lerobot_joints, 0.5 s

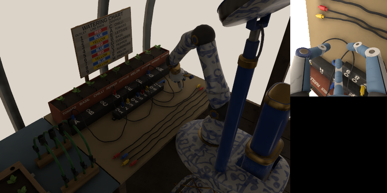R joints 1 19 -15 124 -47 32 -50, 440 -216 107, 11 -50 -86, 29 84 -46, 44, tips 0 -30 147, 26 15 147, -26 15 147. Torso joints 489. Base. Camera -322 887 1037, 55 -57 -62, -73 -68 -1
{"j1.pos": 0.5, "j2.pos": 18.8, "j3.pos": -15.4, "j4.pos": 124.5, "j5.pos": -47.2, "j6.pos": 31.6, "j7.pos": -49.6, "grip.pos": 31, "thumb_x.pos": 0.0, "thumb_y.pos": -30.0, "thumb_z.pos": 146.7, "index_x.pos": 26.3, "index_y.pos": 14.9, "index_z.pos": 146.6, "middle_x.pos": -26.3, "middle_y.pos": 15.2, "middle_z.pos": 146.7, "t1.pos": 489.1, "forward.pos": 0.0, "left.pos": 0.0, "turn_left.pos": 0.0}

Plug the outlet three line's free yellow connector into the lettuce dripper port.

{"j1.pos": 8.1, "j2.pos": 31.2, "j3.pos": -21.1, "j4.pos": 120.1, "j5.pos": -64.8, "j6.pos": 28.0, "j7.pos": -66.8, "grip.pos": 31, "thumb_x.pos": 0.0, "thumb_y.pos": -29.4, "thumb_z.pos": 146.7, "index_x.pos": 26.3, "index_y.pos": 15.1, "index_z.pos": 146.7, "middle_x.pos": -26.2, "middle_y.pos": 15.0, "middle_z.pos": 146.7, "t1.pos": 489.1, "forward.pos": -0.1, "left.pos": 0.0, "turn_left.pos": 0.0}
